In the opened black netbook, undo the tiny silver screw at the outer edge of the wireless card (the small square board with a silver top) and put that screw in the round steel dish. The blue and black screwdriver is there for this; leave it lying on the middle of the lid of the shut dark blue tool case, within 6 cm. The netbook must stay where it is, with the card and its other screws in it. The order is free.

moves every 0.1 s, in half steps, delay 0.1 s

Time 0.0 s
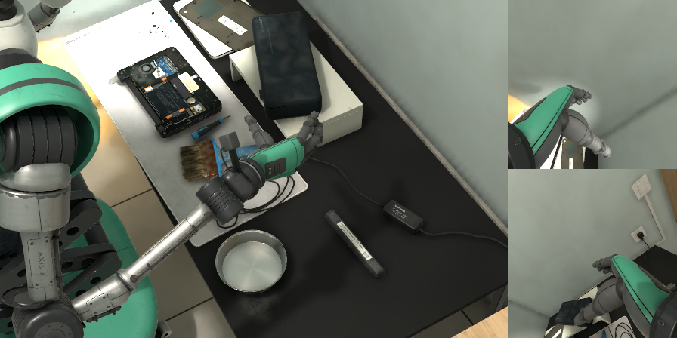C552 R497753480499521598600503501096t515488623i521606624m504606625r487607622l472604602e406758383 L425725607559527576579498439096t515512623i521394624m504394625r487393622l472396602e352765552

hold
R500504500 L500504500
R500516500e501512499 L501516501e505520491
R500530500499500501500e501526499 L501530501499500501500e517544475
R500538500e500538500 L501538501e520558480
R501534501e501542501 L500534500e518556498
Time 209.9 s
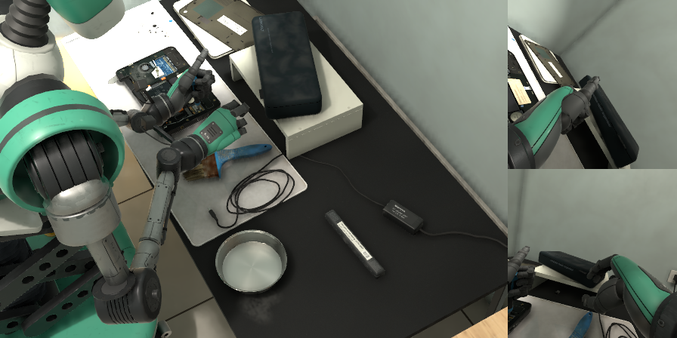C552 R469813533527567569573439530032t515523625i524570625m506570625r490540566l479539559e429784409 L462818565600498495495502400000t567405580i523458560m506459560r488465547l471457557e343785522

L494510489497520495500
L492506485495534493500
L489504485495538493500
L491504484496540496500
L491504484497540497500
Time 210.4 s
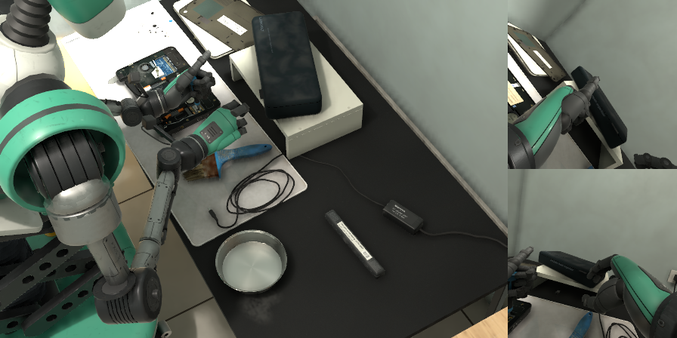C552 R469813533527567569573439530032t515523625i524570625m506570625r490540566l479539559e429784409 L461818560594497467467501405000t567405580i523458560m505459560r488465547l471457557e337781541

L489504485497540497500
L488504484497540497500
L488504484499540499500
L486504485499542499500
L487502488496542499500
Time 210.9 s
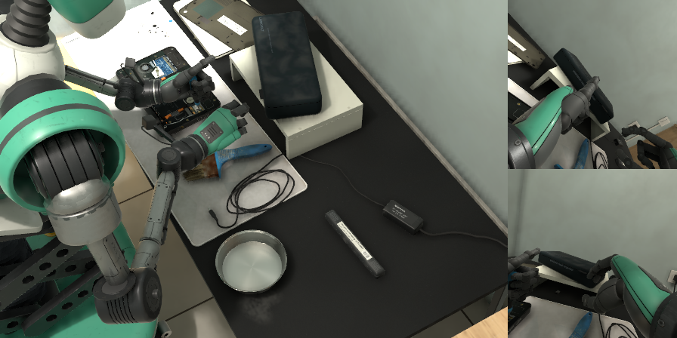C552 R469813533527567569573439530032t515523625i524570625m506570625r490540566l479539559e429784409 L457818555576497436436501424000t567405580i523458560m505459560r488465548l471457556e339772565

L485504489496540499500
L484504488499540499500
L482504490499542499500
L484502491497542500500
L483502492497542500500
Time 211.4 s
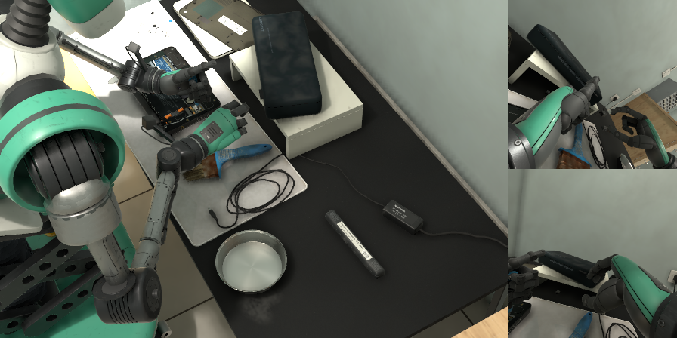C552 R469813533527567569573439530032t515523625i524570625m506570625r490540566l479539559e429784409 L452818552548496412412501452000t567405580i523458560m505459560r488465548l471457557e348765577

L483504492499542499500
L481504494499542499500
L483502495497542500500
L481502497497542500500
L483502498497542500500
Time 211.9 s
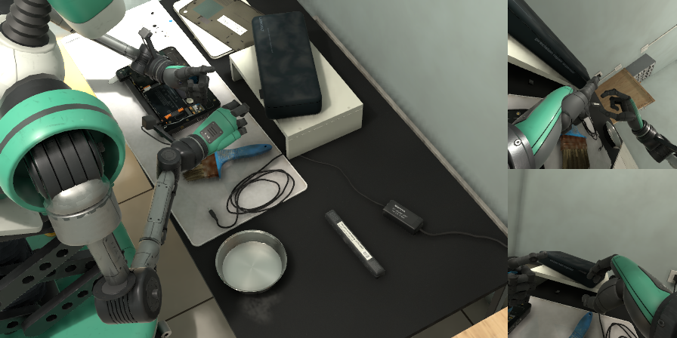C552 R469814533527567569573439530032t515523625i524570625m506570625r490540566l479539559e429784409 L446818550513496401401501487000t567405580i523458560m505459560r488465548l471457557e360763581

L483502498497542500500
L482504500499542499500
L480502504497542497500
L486502501497534500500
L492502500497520500500
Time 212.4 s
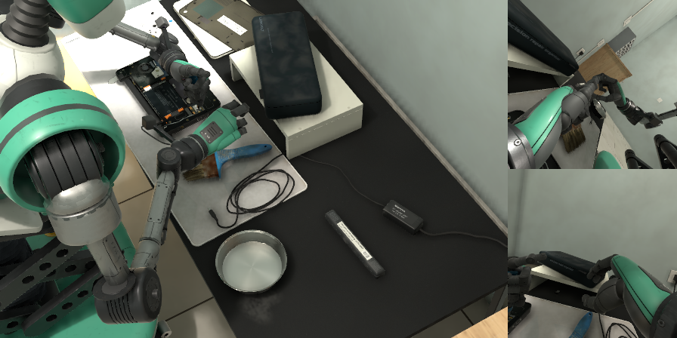C552 R469814533527567569573439530032t515523625i524570625m506570625r490540566l479539559e429784409 L440818551478496403402501522000t567405580i523458560m505459560r488465548l471457557e374764579

hold
hold
hold
L501504499
L501508499
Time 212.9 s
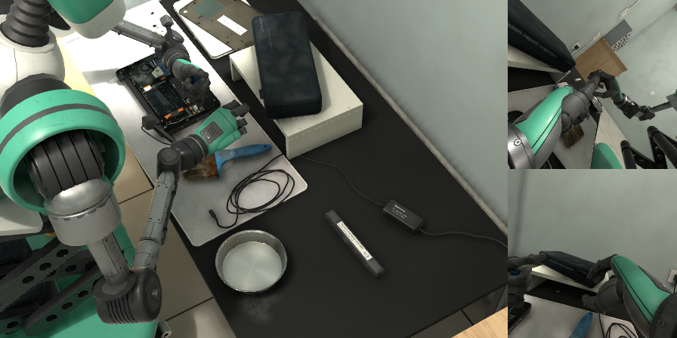C552 R469813533527567569573439530032t515523625i524570625m506570625r490540566l479539559e429784409 L439818551475495403403501525000t567405580i523458560m505459560r488465548l471457557e376765578

L500510497
L500510497
L504510498496492502500
L510512495496476502500
L514512494496464502500
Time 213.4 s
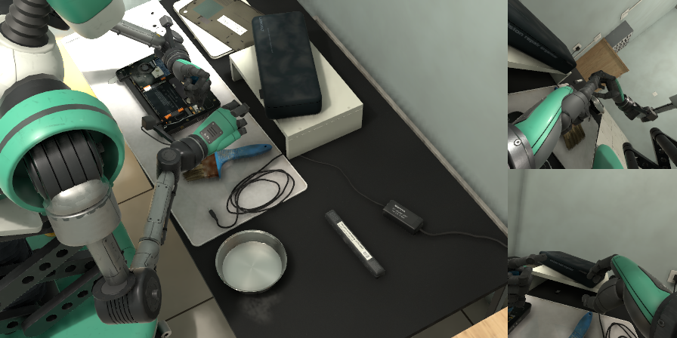C552 R469813533527567569573439530032t515523625i524570625m506570625r490540566l479539559e429784409 L441819551482497402402501518000t567405580i523458560m506459560r488465548l471457557e373764579

L515510495496460502500
L517510499493458502500
L517510502492458500500
L519512503493458502500
L517512502494456500500
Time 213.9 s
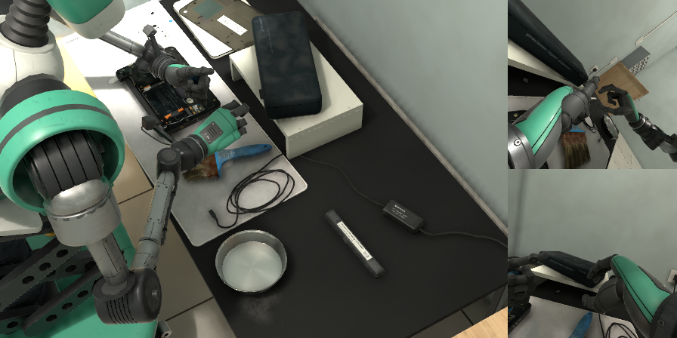C552 R469813533527567569573439530032t515523625i524570625m506570625r490540566l479539559e429784409 L447819550518498402402501482000t567405580i523458560m506459560r488465548l471457557e358764580

L516512503493456499500
L516512506493456499500
L515512508493458499500
L513514509493458499500
L513514509493456499500
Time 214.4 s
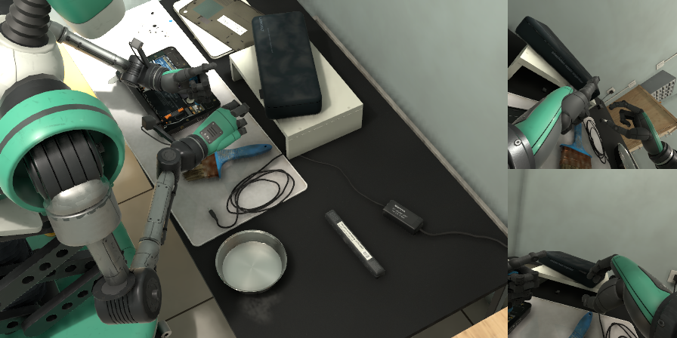C552 R469813533527567569573439530032t515523625i524570625m506570625r490540566l479539559e429784409 L453819552552498415415502448000t567405580i523458560m506459560r488465547l471457557e347766576

L512514511493456499500
L513514512493456499500
L512516513493456499500
L509516514494456497500
L506516514494456497500
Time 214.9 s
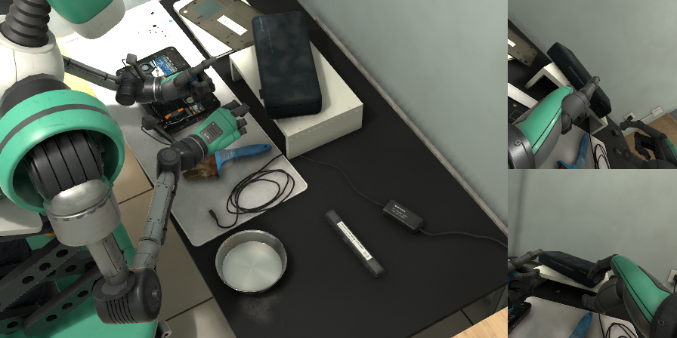C552 R469813533527567569573439530032t515523625i524570625m506570625r490540566l479539559e429784409 L458819556580498440440502420000t567405580i523458560m506459560r488465547l471457557e339774562

L505516515493456496500
L504518517493456496500
L502518518493456496500
L504518517494456497500
L501518517496456496500
